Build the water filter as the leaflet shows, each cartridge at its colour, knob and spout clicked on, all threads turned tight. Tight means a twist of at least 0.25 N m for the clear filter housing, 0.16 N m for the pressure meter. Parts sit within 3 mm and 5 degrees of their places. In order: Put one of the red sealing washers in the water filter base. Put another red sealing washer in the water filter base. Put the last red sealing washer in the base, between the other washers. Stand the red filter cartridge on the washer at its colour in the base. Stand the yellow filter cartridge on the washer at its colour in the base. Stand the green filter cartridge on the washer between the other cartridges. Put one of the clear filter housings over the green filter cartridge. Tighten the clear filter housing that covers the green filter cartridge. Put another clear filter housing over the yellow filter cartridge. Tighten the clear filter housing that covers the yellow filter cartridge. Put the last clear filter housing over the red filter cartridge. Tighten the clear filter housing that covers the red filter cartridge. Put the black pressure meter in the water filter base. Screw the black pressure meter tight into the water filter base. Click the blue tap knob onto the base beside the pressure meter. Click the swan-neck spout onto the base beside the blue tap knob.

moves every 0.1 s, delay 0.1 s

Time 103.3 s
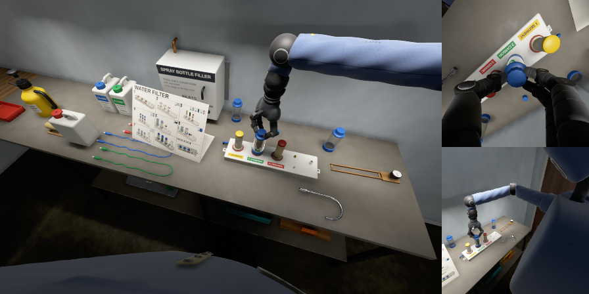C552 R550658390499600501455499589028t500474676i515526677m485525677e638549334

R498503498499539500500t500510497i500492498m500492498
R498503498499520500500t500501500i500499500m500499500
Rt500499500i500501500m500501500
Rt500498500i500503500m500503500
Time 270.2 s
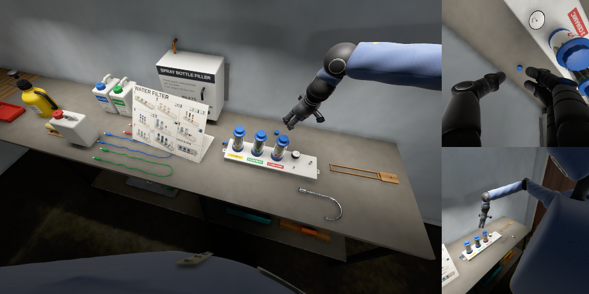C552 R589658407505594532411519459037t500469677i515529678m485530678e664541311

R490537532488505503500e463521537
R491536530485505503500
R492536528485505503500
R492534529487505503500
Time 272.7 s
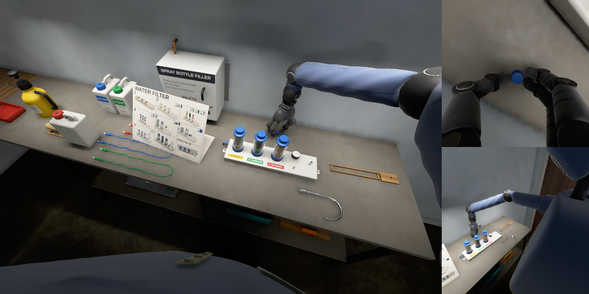C552 R584700429500600500405500468036t500470677i515528678m485529678e627568340

Rt500504500i500497500m500497500
Rt500506498i500495499m500495499
Rt500515494i500489496m500489496
Rt500522490i500482493m500482493
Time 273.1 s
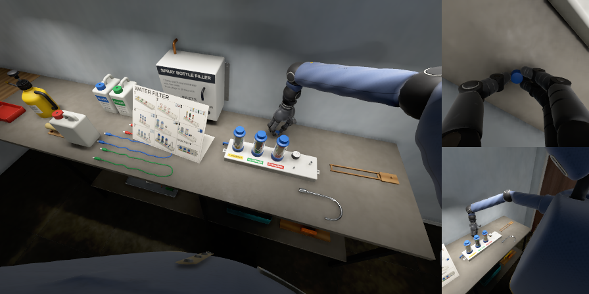C552 R584700429500600500405500468016t500481676i515519678m485520678e627568340

Rt500521490i500483493m500482493
Rt500521490i500482493m500481492
hold
Ri500483493
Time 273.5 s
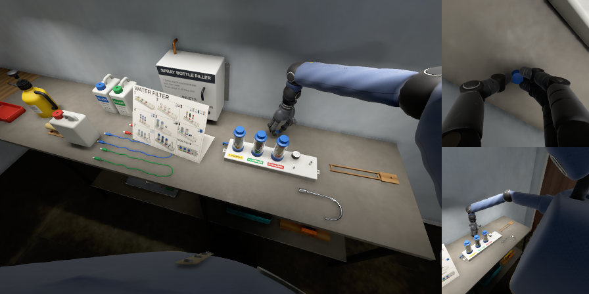C552 R584700429500600500405500468013t500483675i515517677m485519678e627568340

Rm500481493
hold
R499496499
R501484497
R504470493501500500500
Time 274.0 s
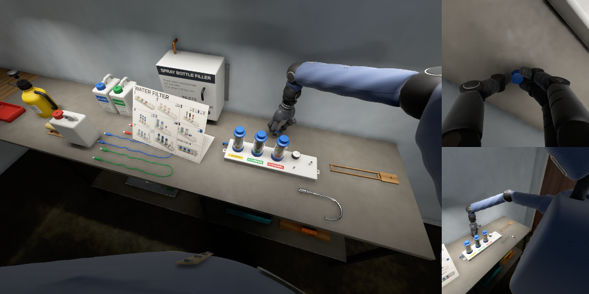C552 R584699429500600500405500468012t500483675i515517677m485518678e627568339

R511463482505500499500
R518464472509501498500e549477471
R521466467512501498500
R520468467515500498500
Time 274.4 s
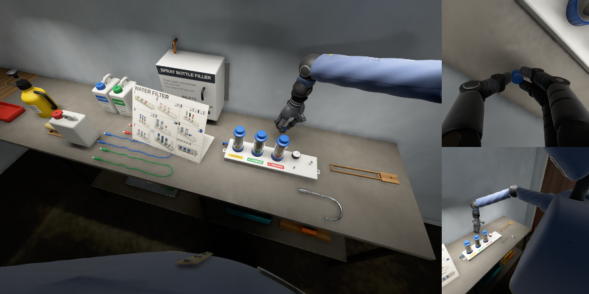C552 R590684420502599510405505469012t500483675i515517677m485518678e642558331

R519468466516500497500
R519467463514501497500
R514468460509501498500
R509470457504501498500e527485468
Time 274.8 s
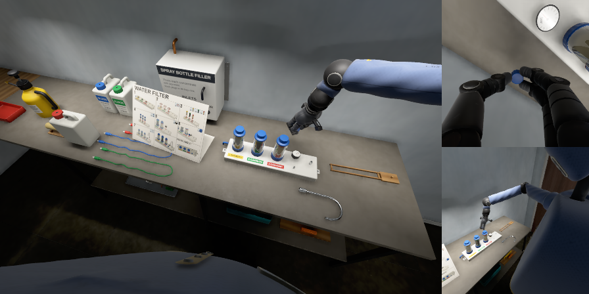C552 R599670406506595532405516472012t500483675i515517677m485518678e665551311

R500474454500500499500e519484476
R492478452498500500500e515487479
R486483451495501501500e509491487
R482489452491501502500e503493495
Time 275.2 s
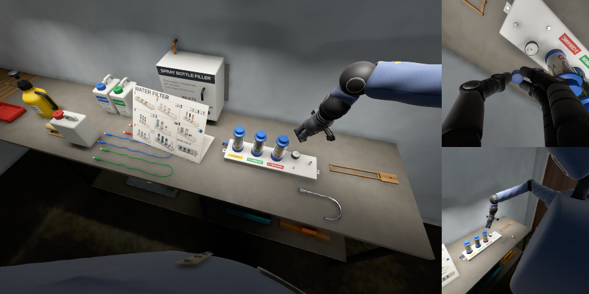C552 R599661388507594534405517473012t500483675i515517677m485518678e675544298

R482502459488500503500e499498501
R485515468486500503500e495505507
R489526479485500503500e492512513
R493531489486500503500
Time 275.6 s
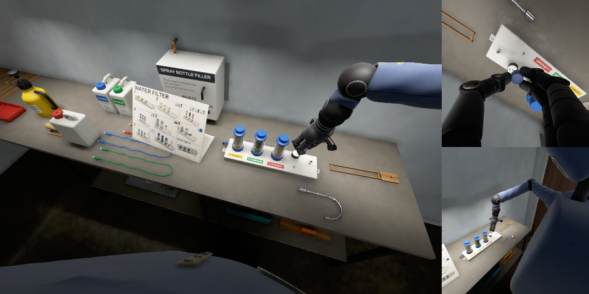C552 R593660370504598521405510472012t500483675i515517677m485518678e675542298

R497533497489501502500
R498536498491500501500
R499532500494500501500
R499530500496500501500e494518507
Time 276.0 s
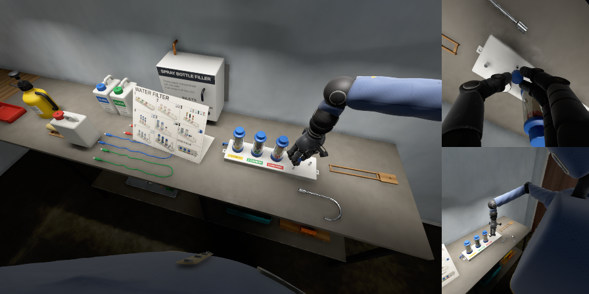C552 R591677367501600503404502471012t500483675i515517677m485518678e671552304

R499520499
R499507499
hold
hold
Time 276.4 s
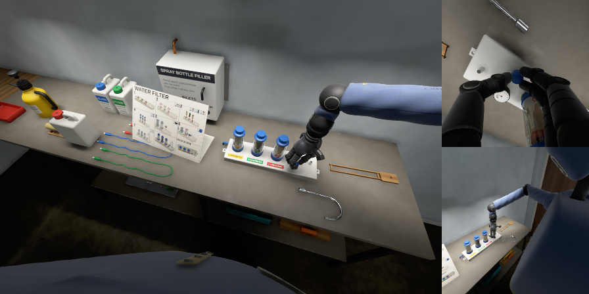C552 R591685367500600500404500471012t500483675i515517677m485518678e669556306

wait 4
Rt500520491m500480492
hold
R499501500500500501500
R499505501499500502500
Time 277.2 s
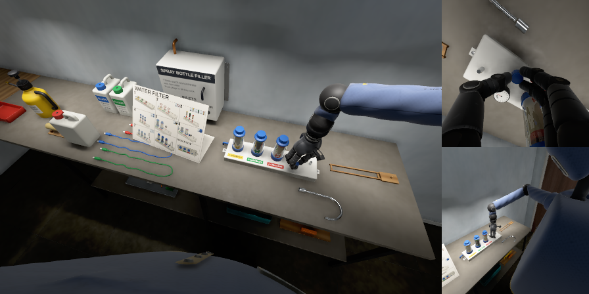C552 R591685367500600500404500471012t500482675i515517677m485518678e669556306

R499506501498500502500
R499506500
R499505500
R499505499
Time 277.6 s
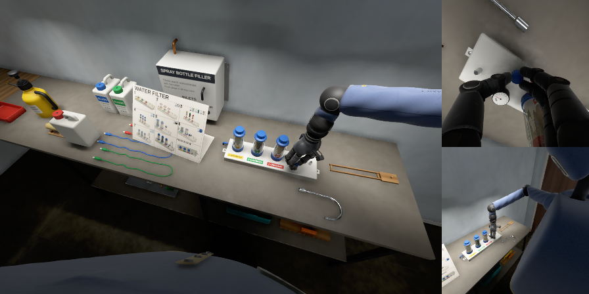C552 R591688367497600498404497471012t500482675i515517677m485518678e669558306

R499503499
R499501500
hold
hold
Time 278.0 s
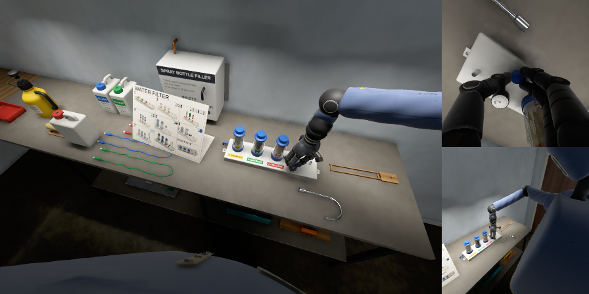C552 R591690367497600498404497471012t500483675i515517677m485518678e669559306

R499502500
R499505500t500529485i500475489m500473487
R499506499t500532482i500473487m500470485
R499506499t500533482i500472487
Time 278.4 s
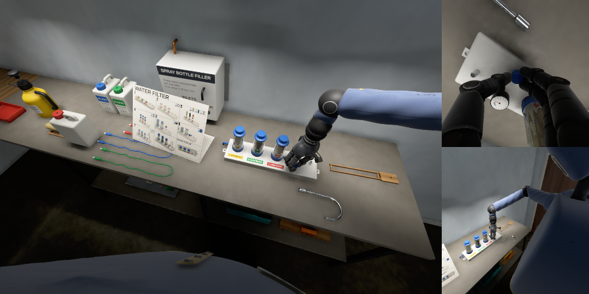C552 R591691367497600498404497471012t500483675i515517677m485518677e668560306

R499508500i500473487
R499510500
R499513499t500534481m500472488
R499514499
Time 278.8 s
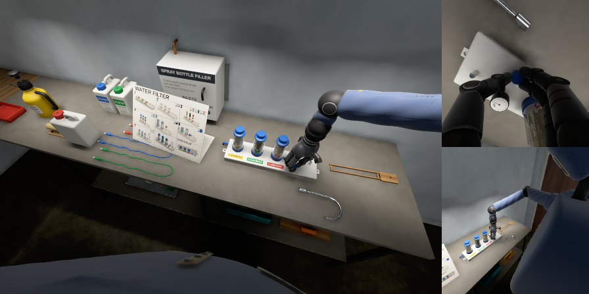C552 R591692368497600498404497471011t500483675i515516677m485517677e669561307

R499512500
hold
hold
R499508500
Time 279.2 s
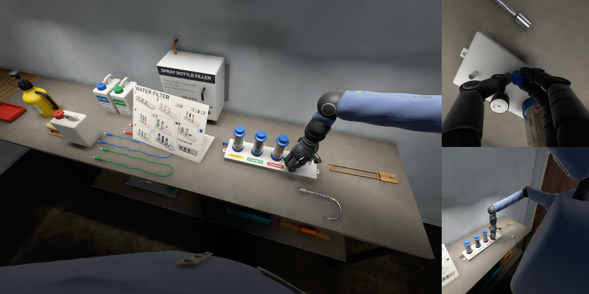C552 R592693369498600498404497471010t500484674i515517676m485517676e668562308

R499504500
R499499500e500499500
R499496500e501497499
R498496500e501498499
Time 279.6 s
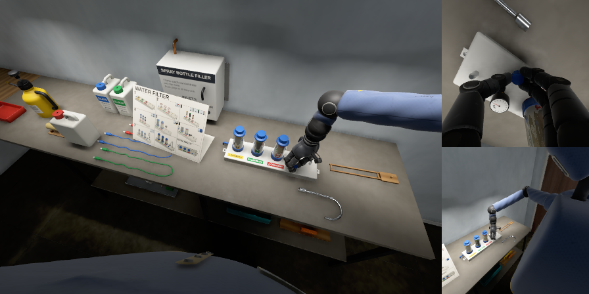C552 R591692368497600498404497471010t500484674i515517676m485517677e668561307

Re500499500
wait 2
R498496500
R498495500
hold
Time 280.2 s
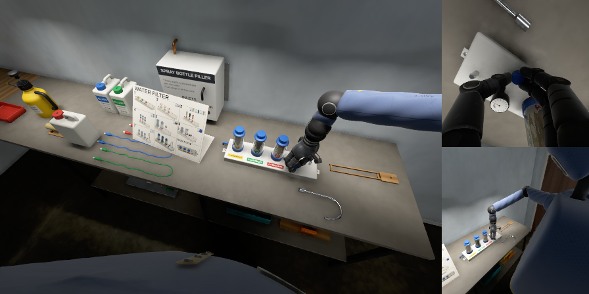C552 R591692367498600498404497471011t500484675i515517677m485517678e668560307

hold
Rt500518492i500485495m500485494
Rt500500499i500499500m500499500
Rt500499500i500501500m500501500
R499496500t500498500i500502500m500502500
Rt500498499i500503499m500503499
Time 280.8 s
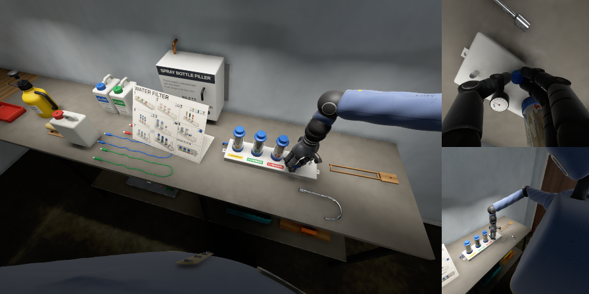C552 R591692367498600498404497471016t500481675i515519677m485520679e668560307

Rt500495500i500506500m500505499
Rt500493501i500506500m500506499
Ri500506501m500504500
Rt500497501i500502500
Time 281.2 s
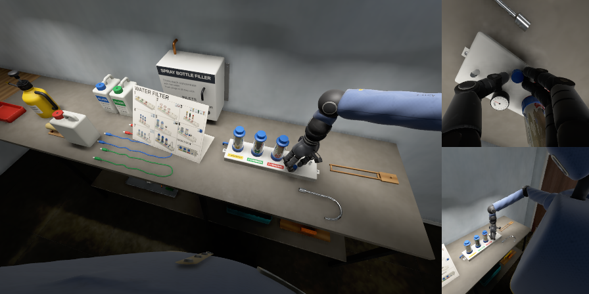C552 R591691367497600498404497471028t500475675i515525677m485525678e668560306

hold
Ri500499500
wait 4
Rt500499500
hold
hold
R500486498
R503474495
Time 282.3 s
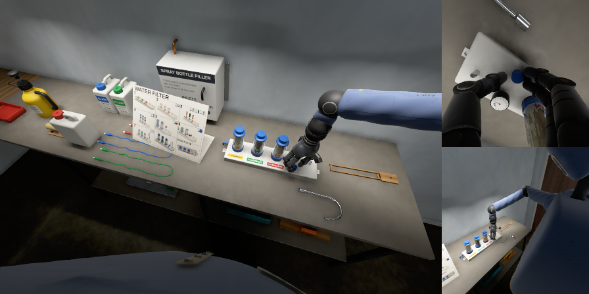C552 R591691367497600498404497471031t500472676i515526678m485526678e668560306

R510474489
R516482485
R511491489
R503496496
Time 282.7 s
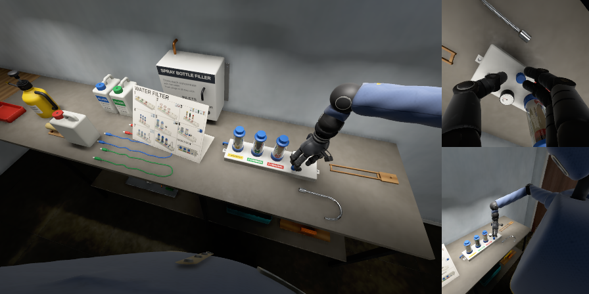C552 R596682363497600498404497471031t500472676i515526678m485526678e673555300

R499499500
hold
Rt500500501i500501501
Rt500491504i500509503m500509503
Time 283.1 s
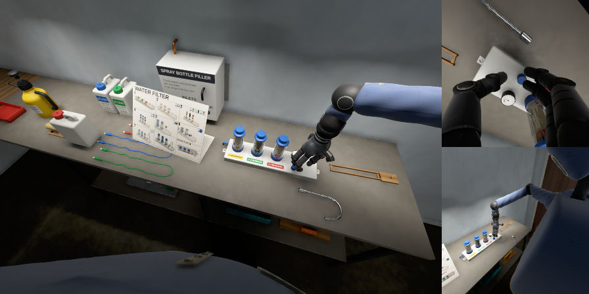C552 R597682363497600498404497471031t500472676i515526678m485526678e674554299

Rt500470507i500529506m500529506
Rt500454504i500547503m500550503
Rt500450497i500548498m500550497
Rt500468494i500536494m500535494
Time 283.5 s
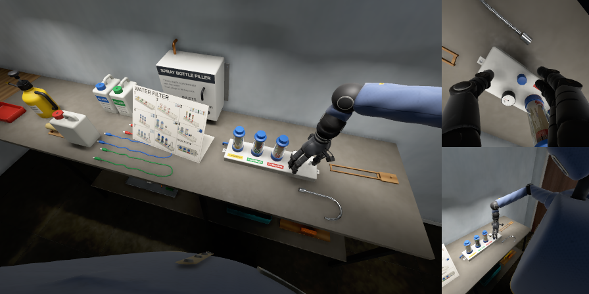C552 R597682363497600498404497471089t500443683i515554684m485555684e674554299

Rt500480494
hold
Rt500496498
R499498498500499500500t500505500i500497500m500497500
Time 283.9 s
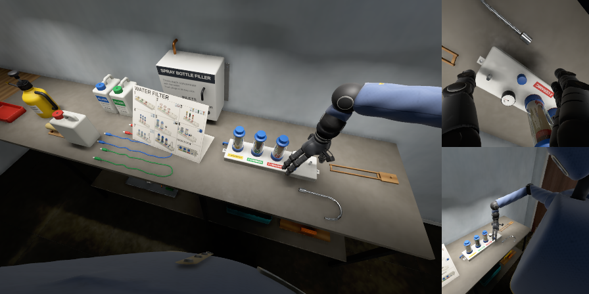C552 R597682363497600498404497471152t500407677i515589679m485589678e674554299

R502499495500493500500t500513500i500489500m500489500e503498496
R505500492501487500500t500512500i500489500m500489500e505497493
R506499490501485500500t500510499i500490499m500490499e507497490
R507499489500485500500t500507499i500490499m500490499e506499491
